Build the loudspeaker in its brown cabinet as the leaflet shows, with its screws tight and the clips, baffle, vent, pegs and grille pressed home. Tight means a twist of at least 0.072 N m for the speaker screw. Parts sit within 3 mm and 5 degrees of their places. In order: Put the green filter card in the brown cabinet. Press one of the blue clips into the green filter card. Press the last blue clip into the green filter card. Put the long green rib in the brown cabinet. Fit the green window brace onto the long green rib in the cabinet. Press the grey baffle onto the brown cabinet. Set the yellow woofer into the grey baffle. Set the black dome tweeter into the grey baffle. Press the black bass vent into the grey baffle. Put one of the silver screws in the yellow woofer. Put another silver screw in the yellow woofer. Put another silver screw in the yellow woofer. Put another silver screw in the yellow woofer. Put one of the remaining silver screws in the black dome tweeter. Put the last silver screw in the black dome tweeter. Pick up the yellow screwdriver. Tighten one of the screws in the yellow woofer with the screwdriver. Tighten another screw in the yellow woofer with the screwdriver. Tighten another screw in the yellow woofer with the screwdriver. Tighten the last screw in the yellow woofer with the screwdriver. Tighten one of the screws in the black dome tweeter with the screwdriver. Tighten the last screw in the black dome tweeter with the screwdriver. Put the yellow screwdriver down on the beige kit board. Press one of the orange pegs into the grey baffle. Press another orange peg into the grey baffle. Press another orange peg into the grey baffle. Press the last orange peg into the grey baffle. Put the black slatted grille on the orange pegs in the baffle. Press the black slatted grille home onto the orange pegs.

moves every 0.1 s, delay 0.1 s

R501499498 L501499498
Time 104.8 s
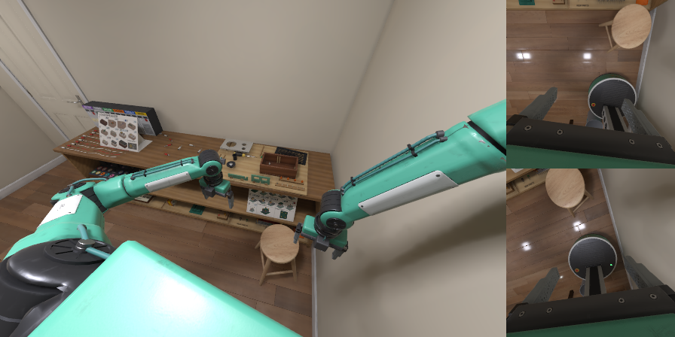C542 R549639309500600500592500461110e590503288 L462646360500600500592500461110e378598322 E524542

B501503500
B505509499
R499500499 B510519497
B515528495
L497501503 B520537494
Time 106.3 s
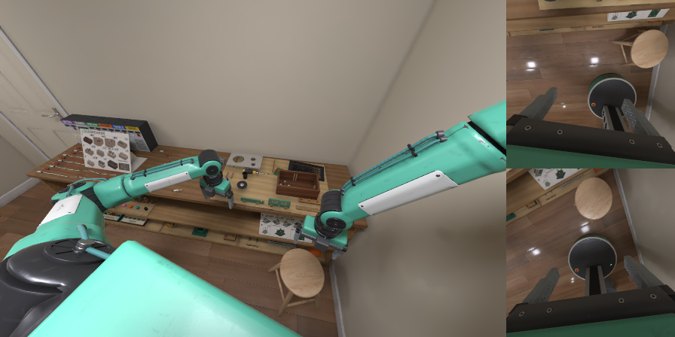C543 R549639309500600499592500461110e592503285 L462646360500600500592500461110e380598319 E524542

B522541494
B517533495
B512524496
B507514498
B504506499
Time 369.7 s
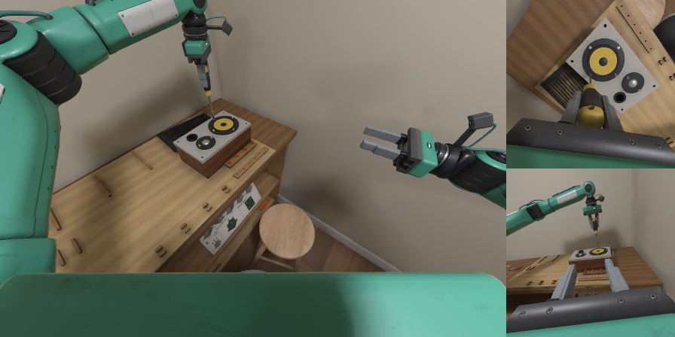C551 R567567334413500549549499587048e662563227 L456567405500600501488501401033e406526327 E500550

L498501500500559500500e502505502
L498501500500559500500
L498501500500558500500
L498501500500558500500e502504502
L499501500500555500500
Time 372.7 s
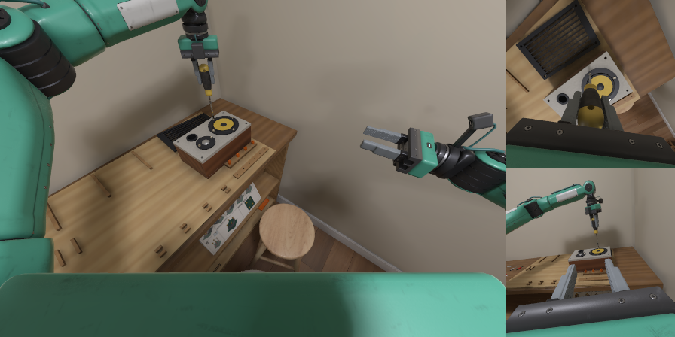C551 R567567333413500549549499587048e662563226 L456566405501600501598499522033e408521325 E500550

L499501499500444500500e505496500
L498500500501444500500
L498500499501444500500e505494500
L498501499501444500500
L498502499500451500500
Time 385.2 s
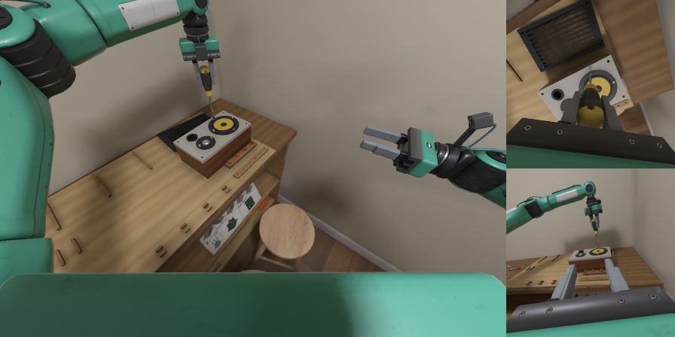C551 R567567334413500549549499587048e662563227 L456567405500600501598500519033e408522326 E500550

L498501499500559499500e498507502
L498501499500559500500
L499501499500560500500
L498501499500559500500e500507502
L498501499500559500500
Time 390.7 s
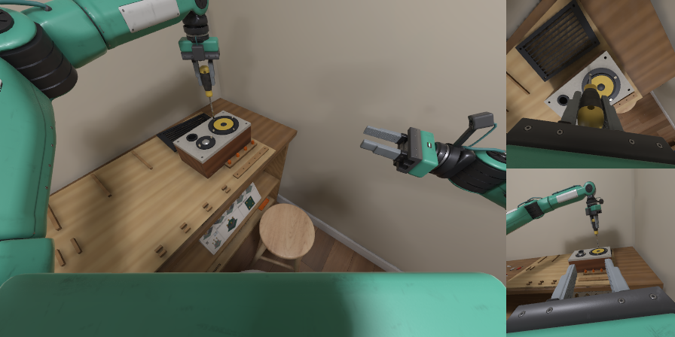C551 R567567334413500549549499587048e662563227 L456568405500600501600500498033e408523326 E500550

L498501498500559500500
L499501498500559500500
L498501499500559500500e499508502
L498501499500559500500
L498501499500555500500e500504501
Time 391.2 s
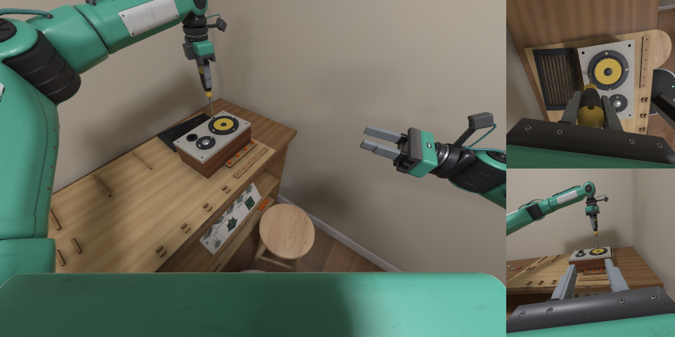C551 R567567334413500549549499587048e662563227 L456568405500600501549501413033e407525327 E500550

L498501499500536500500
L499501499500515500500
hold
hold
L499498499500497499500
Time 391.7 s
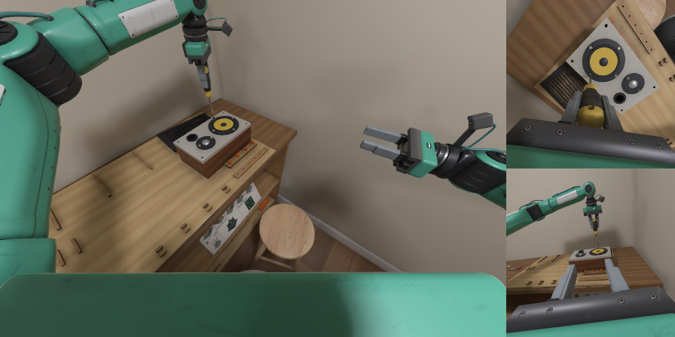C551 R567567334413500549549499587048e662563227 L456568405500600501500501400033e406526327 E500550

L499496498500492499500
L499491497500493500500
L500487493500496500500
L501489482500493500500
L502494470500488500500
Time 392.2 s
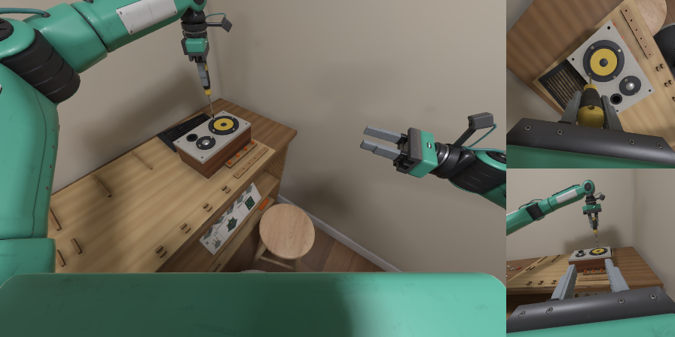C551 R567567333413500549549499587048e662563226 L456565404500600501508501400033e406525326 E500550

L502497464500485500500e477493488
L503498464500485499500e479492488
L503498470500488499500
L503499479499488500500
L502499489499475500500
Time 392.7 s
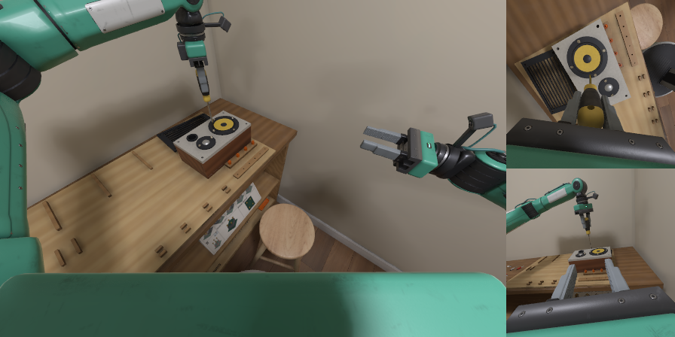C551 R567567334413500549549499587048e662563227 L458564388501600502531501405033e395522321 E500550

L500499496500459500500e502493498
L499499499500451500500e503492498
L499499499500449500500
L500499500500449499500e504493499
L500499500501449499500
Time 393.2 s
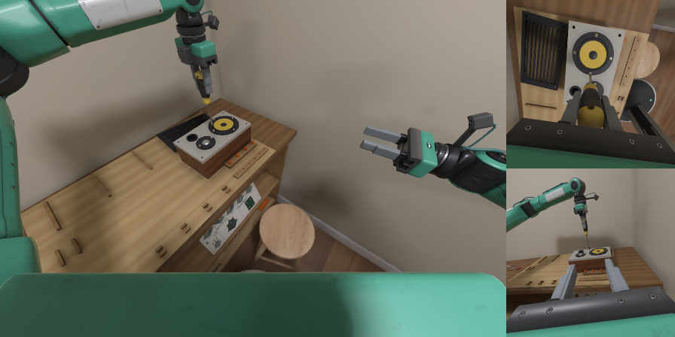C551 R567567334413500549549499587048e662563227 L459564385500600500585500447033e395519319 E500550

L499498499501449500500
L499499499500449500500e505491498
L499499500500449500500
L499499500500449500500
L498499500500449500500e504493498
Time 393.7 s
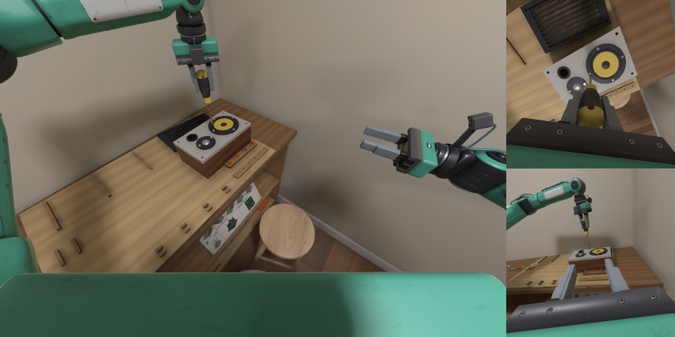C551 R567567334413500549549499587048e662563227 L459564386501600501593499536033e397514318 E500550

L498498500500452499500
L499498499501469500500
hold
L499499498500498500500
L499499499
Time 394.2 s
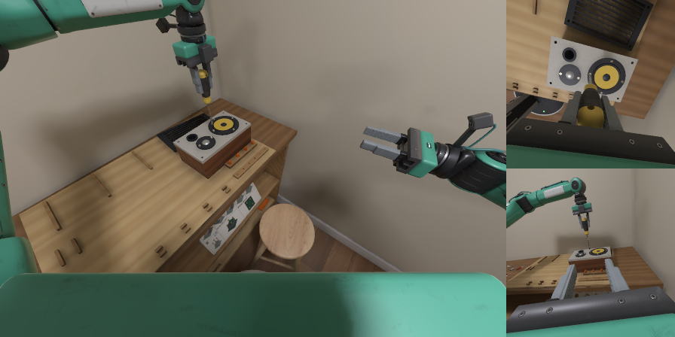C551 R567567334413500549549499587048e662563227 L459564386501600501553499585033e398511317 E500550

L499500499
L499503499
L499506498
L498507498500500499500
L498507499500504499500e500502501
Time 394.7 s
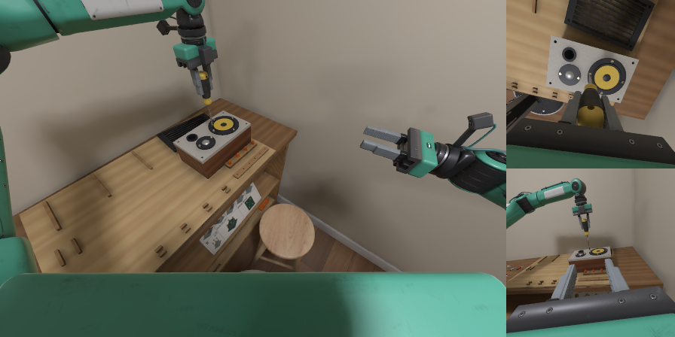C551 R567567334413500549549499587048e662563227 L459565386501600501553499585033e397512317 E500550

L499504499500523500500e500504502
L500501498500543500500e499509504
L499501498500554500500
L498500498500556499500e497511504
L498500498500557499500
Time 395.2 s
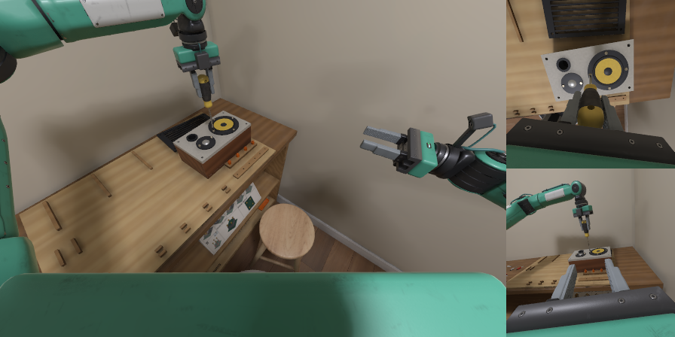C551 R567567334413500549549499587048e662563227 L459567386501600501588499548033e396515318 E500550

L499500498500557500500
L499500499500556500500e500511505
L499500499500556500500
L499500498500556499500e498509503
L498500498501556499500
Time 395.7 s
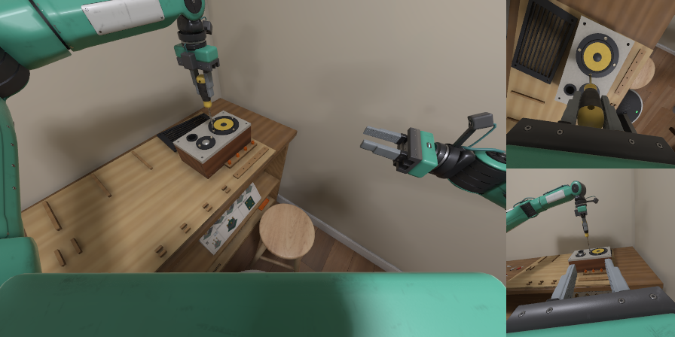C551 R567567334413500549549499587048e662563227 L459567386501600500587499450033e394520319 E500550

L498500499501556499500e499509503
L498500499500557500500
L499500499500557500500e501509504
L499500499501557500500
L498500499500556499500e500508503
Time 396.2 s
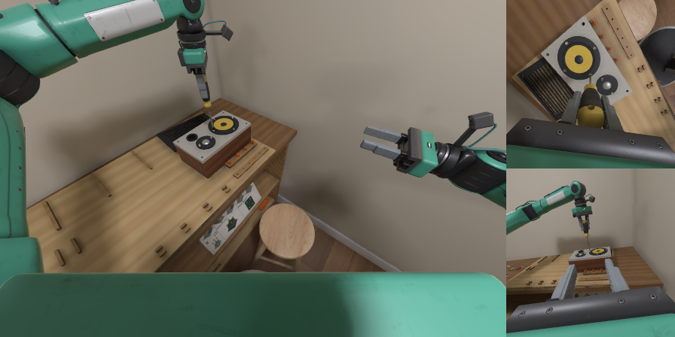C551 R567567334413500549549499587048e662563227 L459567386501600500503500400033e394524321 E500550

L498500500500556499500
L499500500500556500500e501506502
L499500499501556500500
L499500499501556499500
L499500500500557499500e502506503
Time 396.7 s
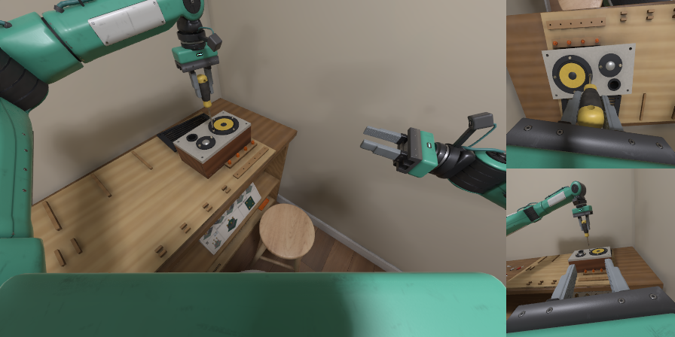C551 R567567334413500549549499587048e662563227 L459567386501600500417501445033e393528322 E500550

L499500500500557500500
L500500499501553500500
L499500499501533499500
L499500499500513499500
hold
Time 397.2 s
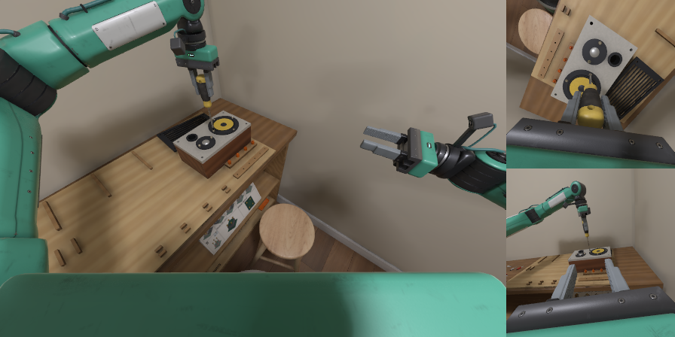C551 R567567334413500549549499587048e662563227 L459567386501600501405501531033e393531323 E500550

hold
L499498499500493500500
L499496499500483500500e501495499
L499496499500467499500e500494498
L499496498500453500500e501493498
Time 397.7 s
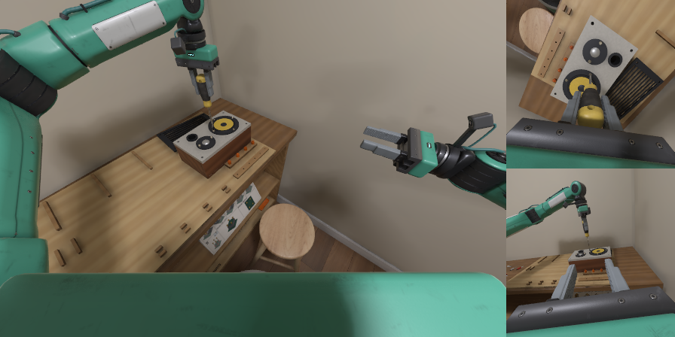C551 R567567334413500549549499587048e662563226 L459567386501600500402501522033e393531323 E500550

L499498498500446500500e501493498
L499499498500444500500
L499499498500444500500
L499499498499444500500e502494499
L499499498500444500500
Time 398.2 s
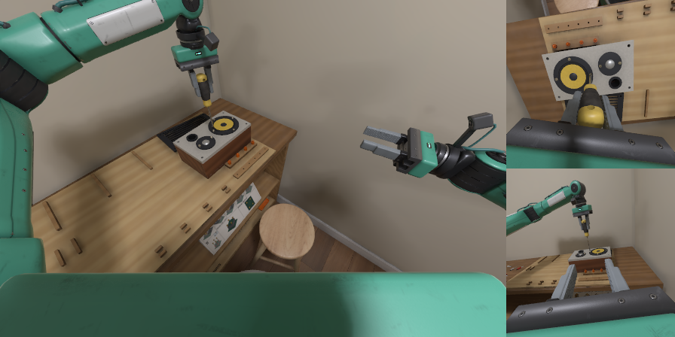C551 R567567334413500549549499587048e662563227 L459566386501600501424502435033e393528321 E500550

L499499498500444500500e502492498
L499499498500444500500
L500498499500443500500
L500499499500444500500e504492499
L500499499500444500500
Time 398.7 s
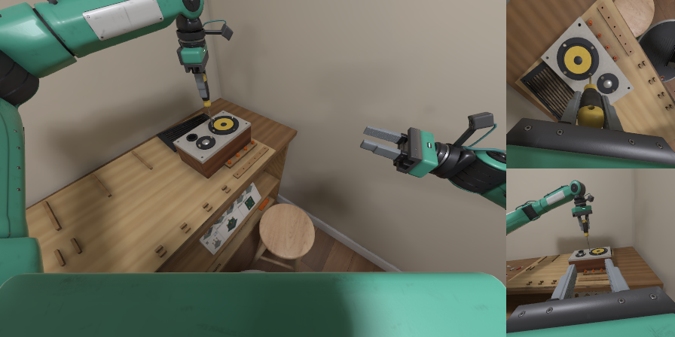C551 R567567334413500549549499587048e662563227 L459566385501600501516501401033e394524320 E500550

L499498499500444499500e503491498
L499499499500444499500
L499498499499444500500e505491499
L500500499499443500500
L500499500500444500500e504491498
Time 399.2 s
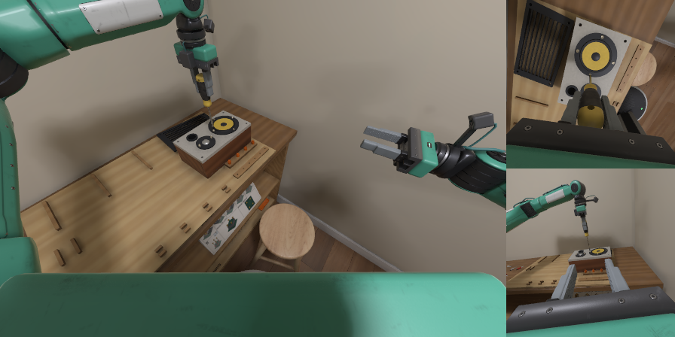C551 R567567334413500549549499587048e662563227 L459566386501600500592499461033e395519319 E500550

L499499499500444500500
L499499499500444500500e505490498
L499500499500444500500
L499501500500444500500e505490497
L498501500500443500500
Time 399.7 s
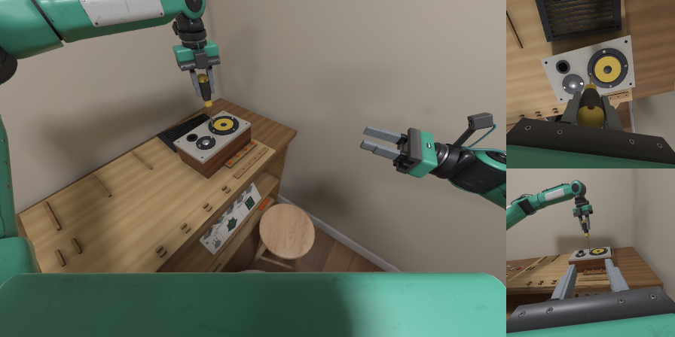C551 R567567334413500549549499587048e662563227 L459567386501600500581499558033e396514317 E500550

L498501499500444500500
L499502499500452500500e505492498
L499501499500490500500
L500501499500531500500
L499501499500553500500e497512505
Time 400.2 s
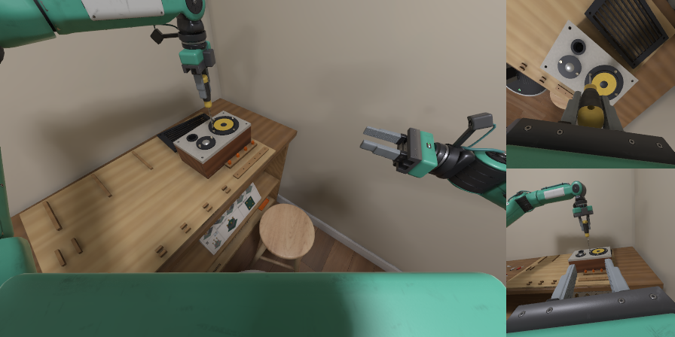C551 R567567334413500549549499587048e662563227 L459567386501600501519499598033e398510316 E500550

L499501498500558499500
L499501498500558499500e496512504
L499501498500559499500
L499501498500559499500e497512504
L499501498500559499500
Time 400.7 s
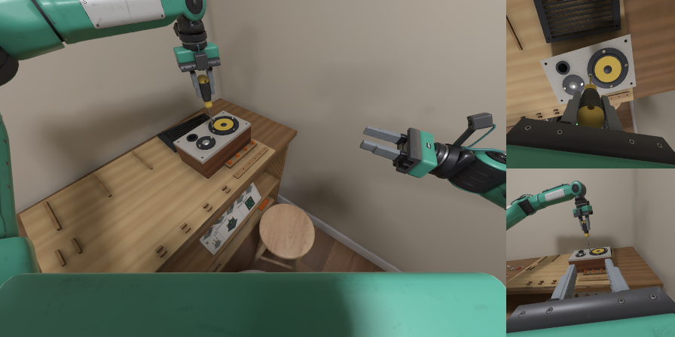C551 R567567334413500549549499587048e662563227 L459567386501600501592499538033e396516318 E500550

L499501498500559500500
L499501499500559500500e498512504
L498501499500558499500
L498501499500559499500e498509503
L498501499500559499500
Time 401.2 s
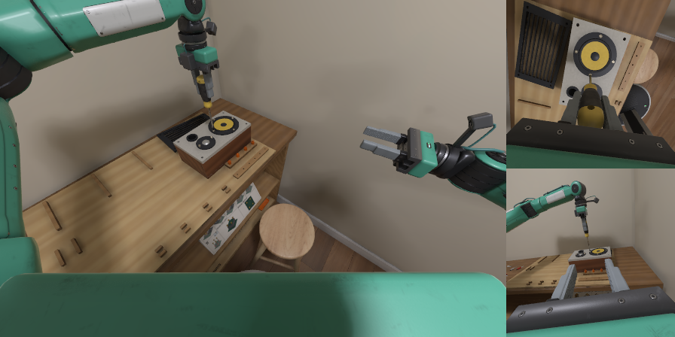C551 R567567334413500549549499587048e662563227 L459567386501600500585499448033e394521320 E500550

L498501499501559499500
L498501499501559499500e499510503
L498501499501559499500
L499501499500559500500e500507502
L499501500500558500500
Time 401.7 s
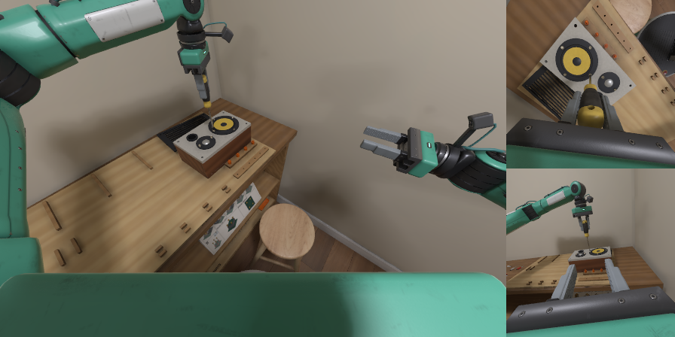C551 R567567334413500549549499587048e662563227 L459567386501600501487501401033e393525321 E500550

L499501500500559499500
L498501499500559499500e500508503
L498501499500559499500
L499501499501559499500
L499501500500558499500e501508503
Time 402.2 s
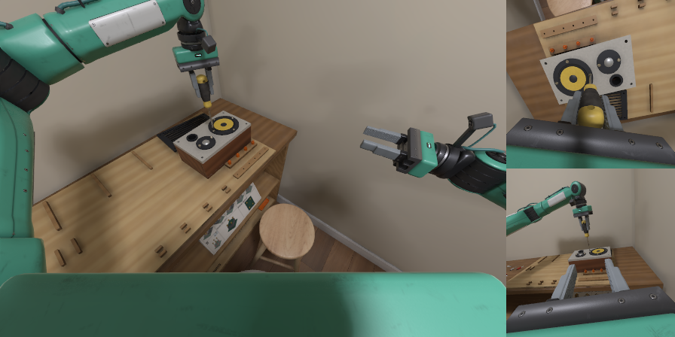C551 R567567334413500549549499587048e662563227 L459567386501600501408501461033e393528322 E500550

L499501500500554499500
L499501499500535499500
L499501499500515499500
hold
hold
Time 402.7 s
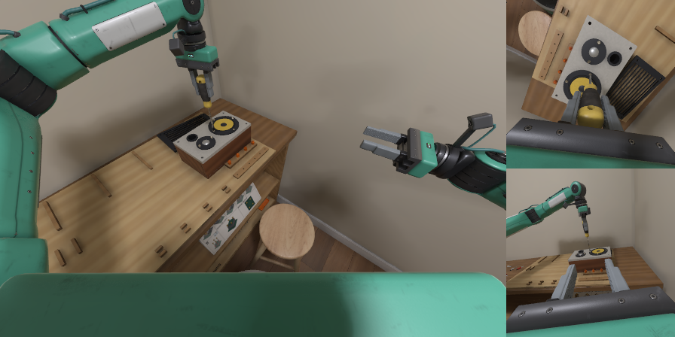C551 R567567334413500549549499587048e662563227 L459568386501600500405501532033e393531323 E500550

L499498499500493500500
L499496499500484500500
L499496498500468500500e502493499
L499497498500453500500e500492497
L499497498500445500500
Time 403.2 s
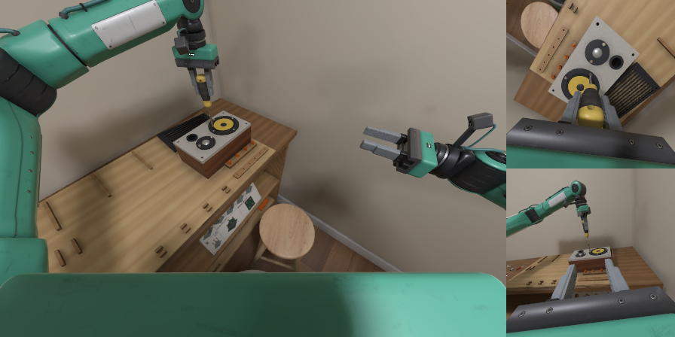C551 R567567334413500549549499587048e662563226 L459567386501600500400501509033e394530322 E500550

L498498498500444500500
L499499498500444500500e500495498
L499499498500444500500
L500499498500444500500e502492498
L500499498500444500500
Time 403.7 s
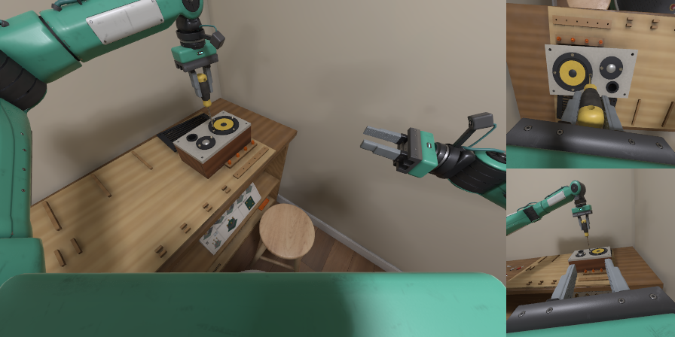C551 R567567334413500549549499587048e662563226 L459566386501600501432501427033e393527321 E500550

L499499499500444500500e503492499
L499499499499444500500
L499499499500444500500e503492499
L500499499500444500500
L500499498500444500500e503491498
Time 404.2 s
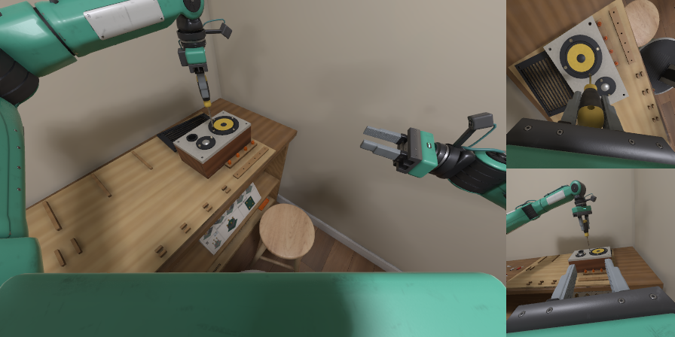C551 R567567334413500549549499587048e662563226 L459567386501600501535500406033e394523320 E500550

L499499499500444500500
L499498499500443500500e504491498
L499499499500443499500
L499499500500444499500e504491498
L499499499500444500500
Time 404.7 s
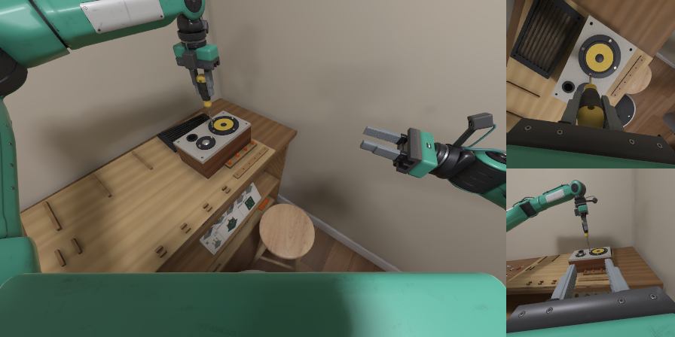C551 R567567334413500549549499587048e662563227 L459567386501600501598499481033e395518319 E500550

L500500499500444500500e506490498
L500501499500444500500
L498500500500444500500e505491498
L498501500500444500500
L498501499500444500500e505490497
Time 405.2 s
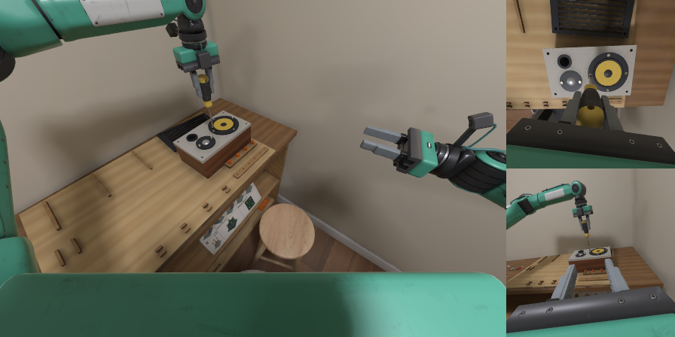C551 R567567334413500549549499587048e662563227 L459567386501600500568499574033e397513317 E500550

L499502499500451500500
L499502499500489500500
L499501499500531500500e499508504
L499501499500554499500
L499501499500558499500e497512505
